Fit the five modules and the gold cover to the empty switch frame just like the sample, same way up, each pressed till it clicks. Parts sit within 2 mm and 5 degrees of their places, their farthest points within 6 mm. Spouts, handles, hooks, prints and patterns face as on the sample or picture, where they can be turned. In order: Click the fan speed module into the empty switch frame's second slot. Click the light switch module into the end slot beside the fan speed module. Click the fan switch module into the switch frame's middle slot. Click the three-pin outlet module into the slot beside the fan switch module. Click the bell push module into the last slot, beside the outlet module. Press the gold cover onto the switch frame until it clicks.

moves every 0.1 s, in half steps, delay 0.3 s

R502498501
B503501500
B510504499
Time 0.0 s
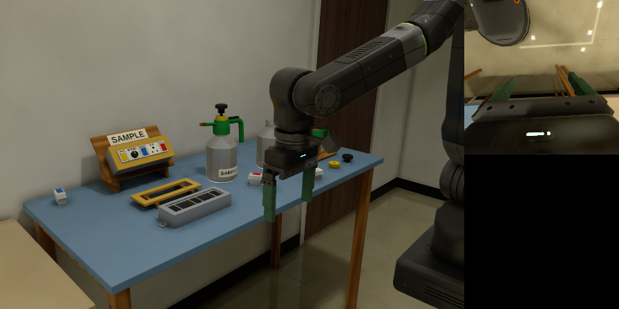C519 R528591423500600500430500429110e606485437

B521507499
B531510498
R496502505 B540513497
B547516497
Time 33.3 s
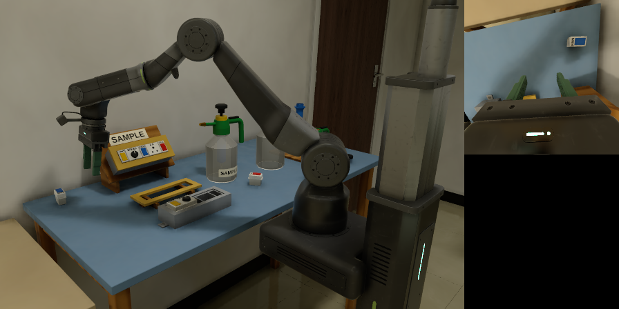C519 R390611528487599490439500579062e478518503

R421532529495504509500
R444542519496504505500
R469546512
R489536503
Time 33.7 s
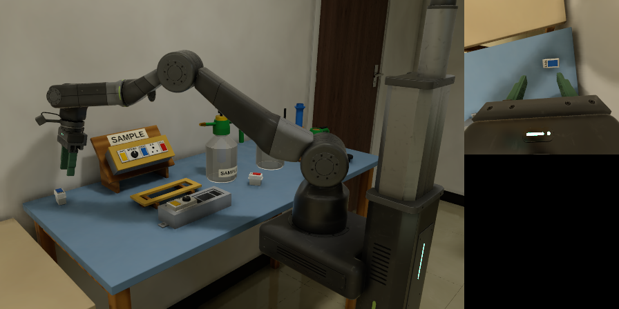C519 R370617535482597486441501581062e465539509

R498522501
R502510501
hold
R502498499499500502500
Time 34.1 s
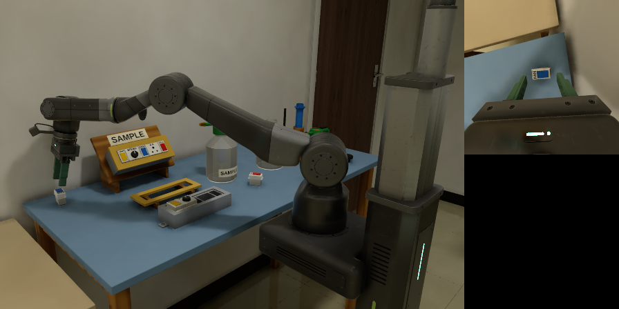C519 R365625537481597485442501581062e461549511

R502496499
hold
hold
hold
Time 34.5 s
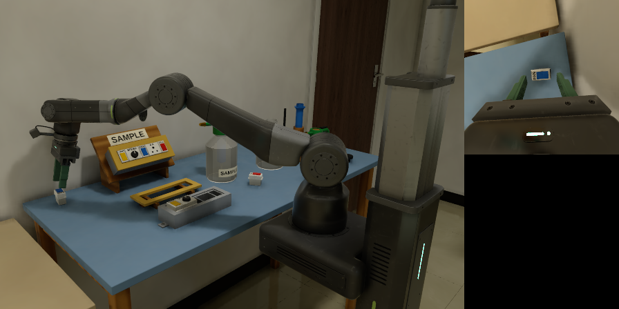C519 R365626537480597485442501581062e461549511

hold
R502496499
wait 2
R504498499
hold
R502502499
R502510499
R503520497
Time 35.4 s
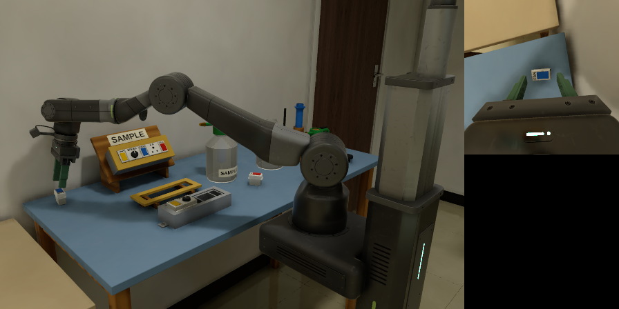C519 R365625536480597485442501581062e461548510

R503528497
R503530497
R502522499
R502512501
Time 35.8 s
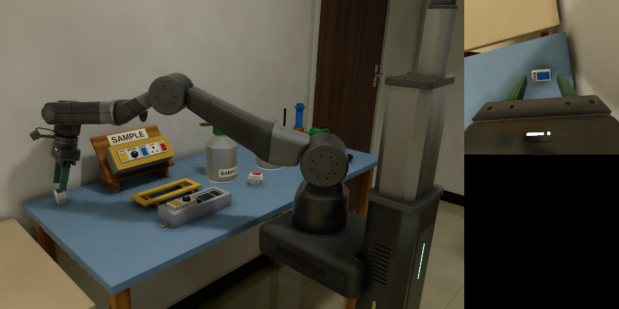C519 R365629536480597485442501581062e461550510

hold
hold
R504496499500500500473
hold
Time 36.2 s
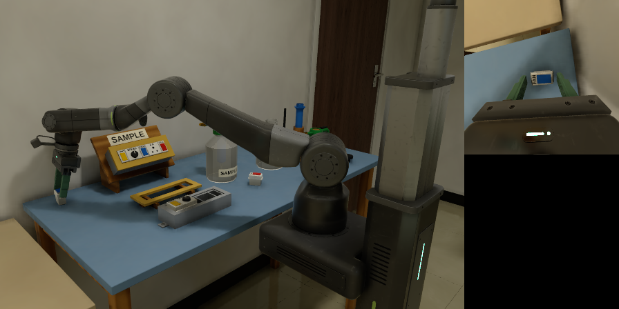C519 R365634536480597485442501581062e460552510

hold
hold
hold
hold
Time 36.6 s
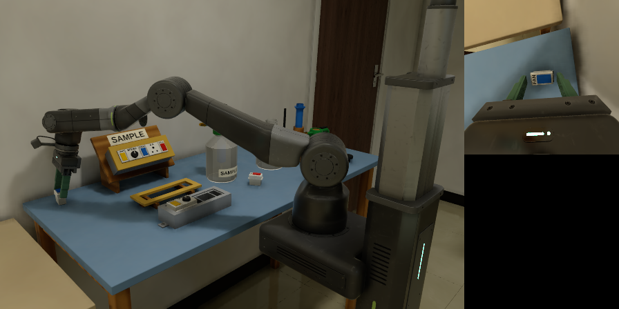C519 R365633536480597485442501581047e460551510

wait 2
R504484499502498501500
R509468498502492501500
R518458495500480500500
R527458493498470499500
R531460493498466499500
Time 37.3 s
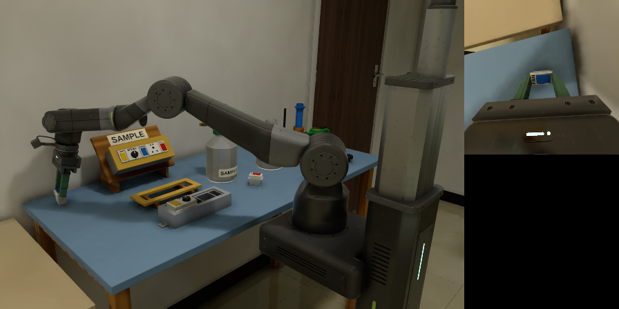C519 R366631536480597486441500581043e461549510

R536466492500462500500
R536468492500462500500
R536470492500462500500
R536474492500462500500
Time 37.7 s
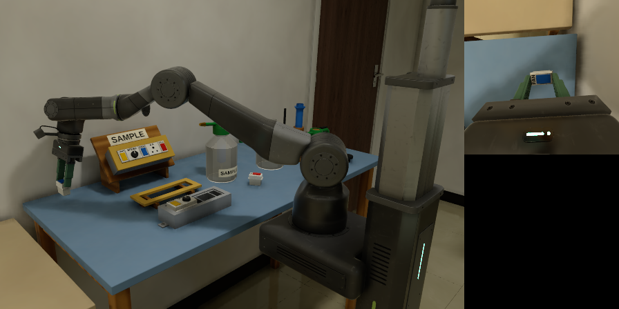C519 R371623534484597481424500565043e464542511

R538474492500462500500
R540474491500462500500
R540474491500462500500
R540476493501462498500
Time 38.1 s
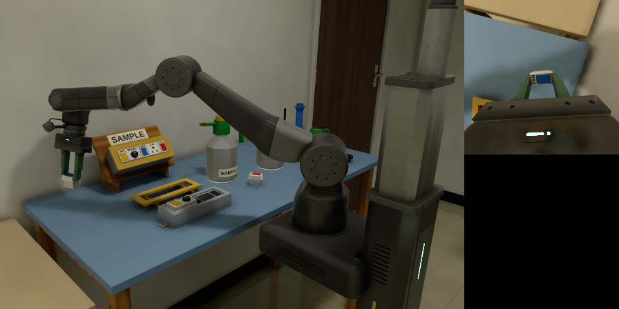C519 R378617532490597477409500540043e468535510

R542478493499460498500
R542478492498460499500
R544476492500462500500
R547476491500462500500
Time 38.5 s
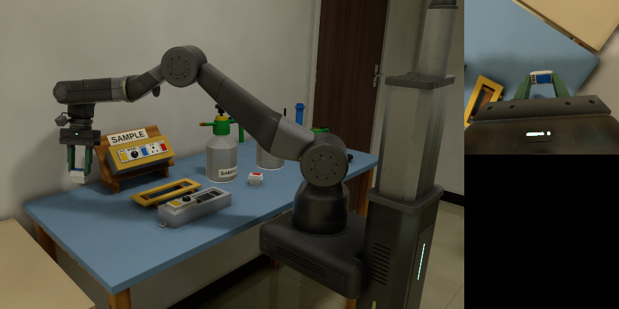C519 R387612531498597476401501512043e471529510

R548478491500462500500
R552478492500462500500
R554476493501462498500
R561474493501462498500
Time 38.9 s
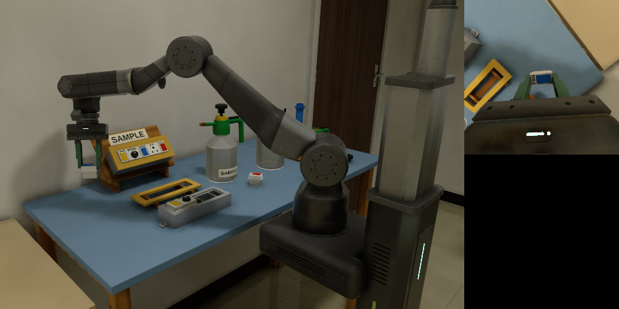C519 R396608529505597475402500482043e476522508

R565474492500462500500
R576474491500462500500
R584474489500462500500
R595474490500462500500
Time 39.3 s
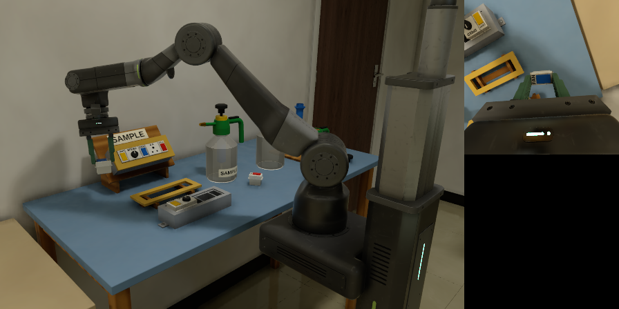C519 R408603527512597478411501454043e483513506

R601476490500462500500
R601482490501462498500
R597488491501462498500
R583496493501462498500
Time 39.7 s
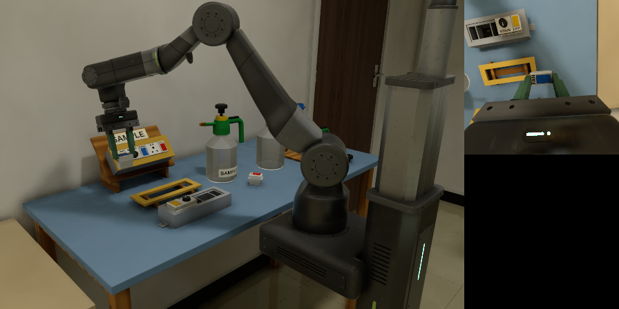C519 R427598525517597482428500431043e497500502

R573500494500462500500
R560504495500462500500
R551506496502462501500
R543508496502462501500
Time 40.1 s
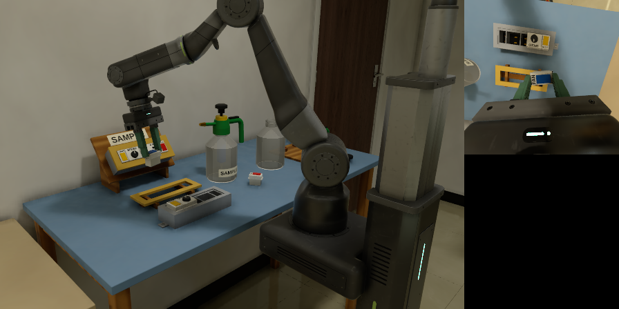C519 R446596523522597488451501413043e509492499

R538508497500462500500
R536510498500462500500
R534512498500462500500
R530512496500462500500
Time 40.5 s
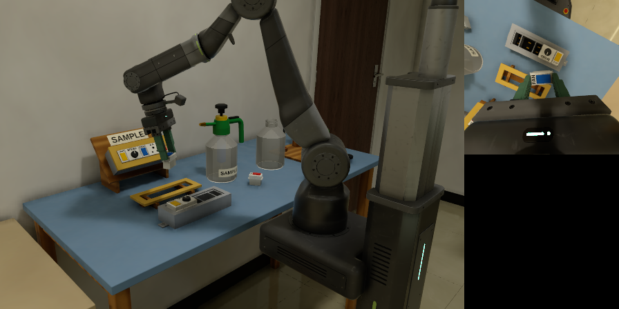C519 R457598522524597496479501402043e515489496

R528512498500462500500
R528514498500462500500
R526514497500462500500
R523514499500462500500
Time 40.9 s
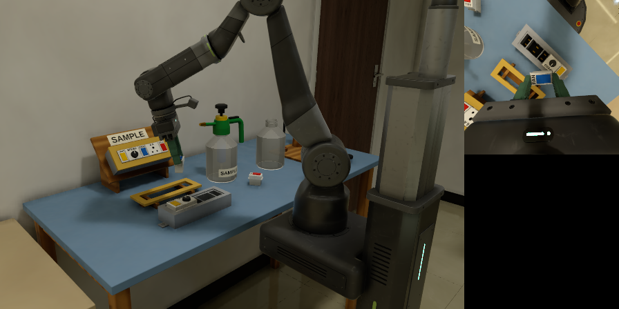C519 R463601521524597503508501400043e519488494

R523516499500462500500
R521520498502462501500
R520522497502462501500
R519524499500464500500
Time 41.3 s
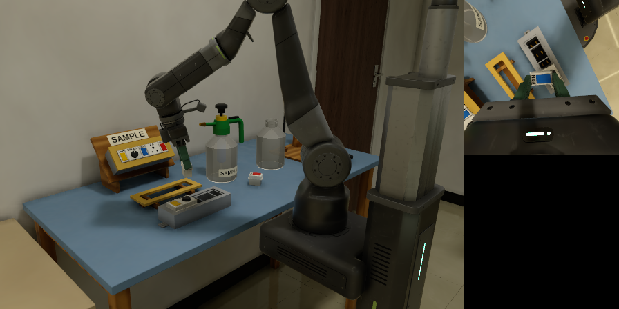C519 R469604520522597510536501407043e521486492

R517524499499468502500
R513528498499476502500
R509530498500484500500
R504530501500490500500
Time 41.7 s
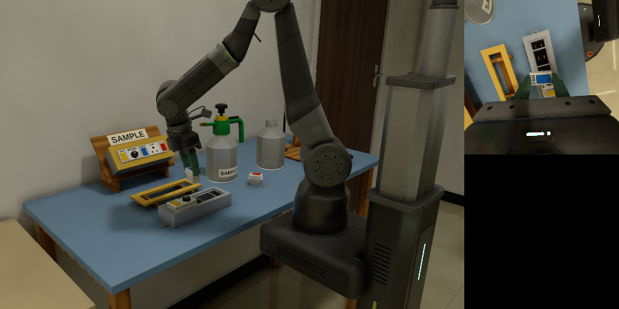C519 R473610520519597516561501421043e522486491

R502524501
R502512501
R502504501
hold
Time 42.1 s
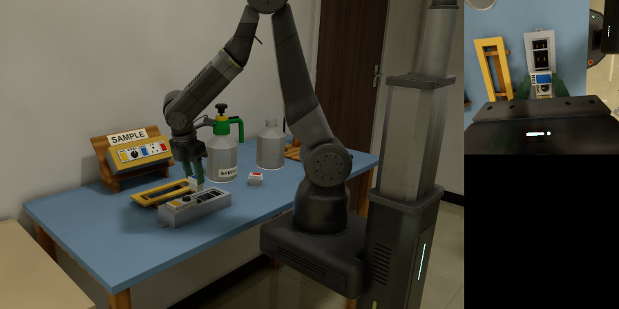C519 R474616520516597518570501428043e518488491

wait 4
R501500502
hold
hold
hold
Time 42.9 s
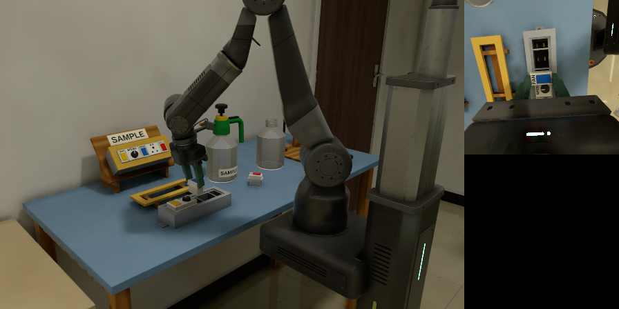C519 R474618520516597518570502428043e518488491

R501506498499500498500
R501516498
R500522500
R502526501
R502528501
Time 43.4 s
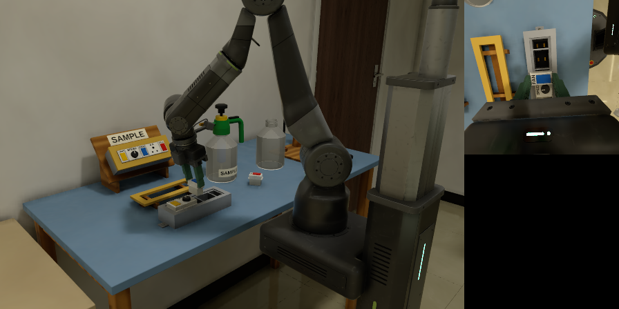C519 R474619520517597517570500428043e515489491

R502528501
R502528501
R502528501
R502532501
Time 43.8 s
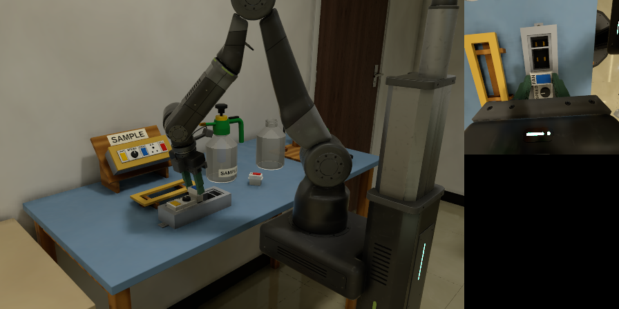C519 R474625520518597517570500428043e510491492

R502536501
R502534501
R502522501
hold
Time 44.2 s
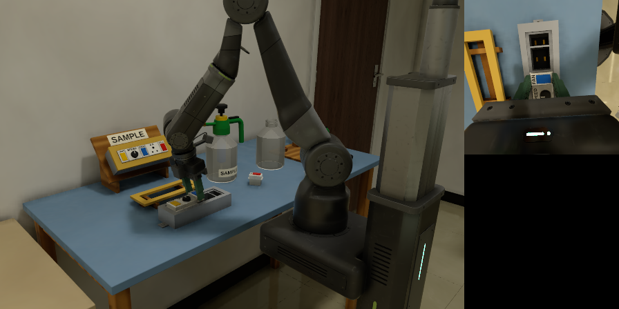C519 R474629520517597518570501428043e506494492

hold
R502510501
R502500501
R502496501
hold
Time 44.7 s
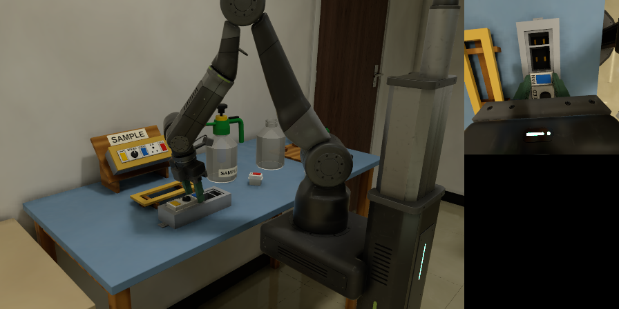C519 R474630520518597518570501428043e506494492

hold
R502498501
R502498501500500500500
hold
hold
R502498501500500500514
hold
R500498500500502500500
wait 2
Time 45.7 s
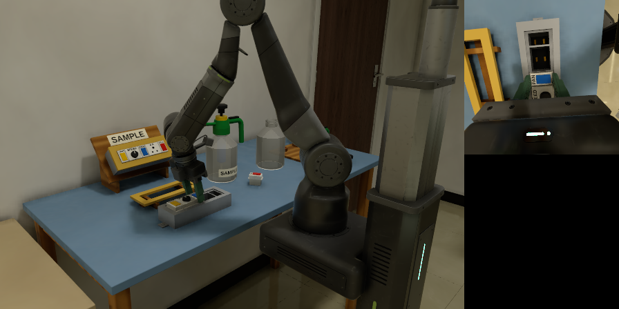C519 R474630520517597518570501428043e506493492

hold
R502500501500500500505
hold
hold
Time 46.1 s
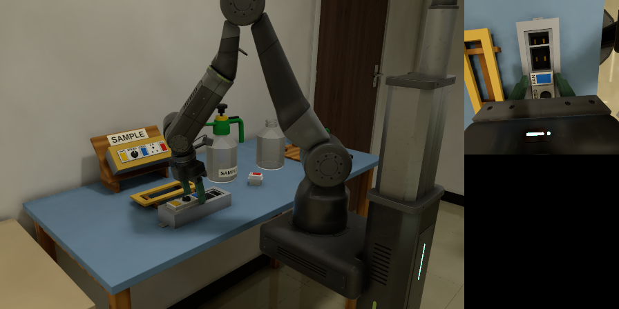C519 R473630520518597518569501428057e506494492

hold
R506486502
R514470508
R535458523
R558454538
R575458549
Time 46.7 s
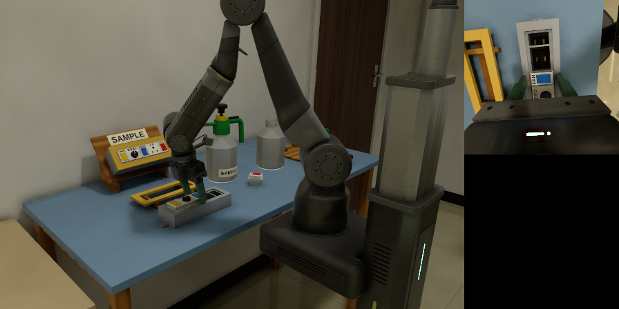C519 R474628520518597518569500428062e510492492

R586466556
R589474560500502500500
R591480560499502502500
R591486560
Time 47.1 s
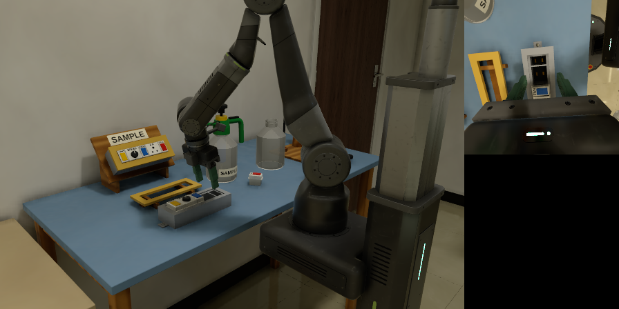C519 R487619529517597517569501428062e525485496

R591488560500502500500
R591488560498504499500
R591488560498504501500
R589488558497506503500
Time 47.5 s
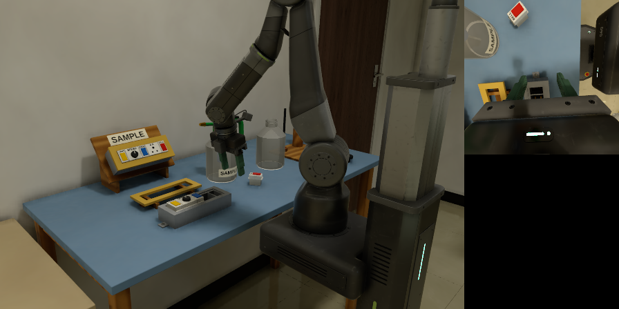C519 R507615542516597516568501427062e539482499

R584488556496510505500
R575488549493516508500
R568488545490520512500
R573492551490520512500
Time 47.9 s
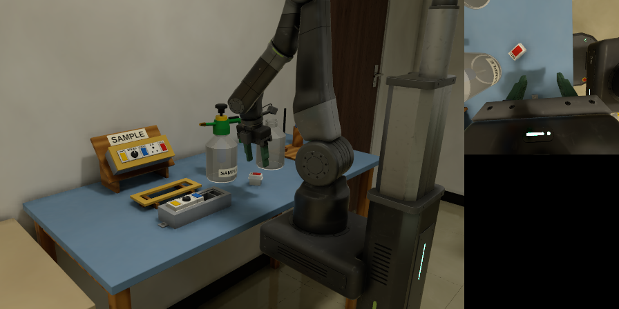C519 R527612554514598512565500424062e548481501

R579498557493518510500
R584504562496512507500
R586506563496510505500
R588512563497508503500
